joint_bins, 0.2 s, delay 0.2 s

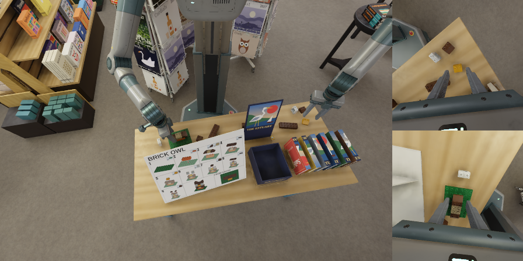R joints 21 30 -46 99 -135 89 109, 467 -166 55, -8 16 -98, -91 -42 0, 52. L joints 43 84 -104 105 -121 35 -154, 278 573 69, 0 0 -100, 21 98 0, 52. Torso joints 918. Base. Camera 863 59 910, -46 -10 -88, -12 99 -5

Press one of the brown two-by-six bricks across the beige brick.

136 114 108 132 118 139 118 103 128 128 128 128 128 128 128 103 128 128 128 128
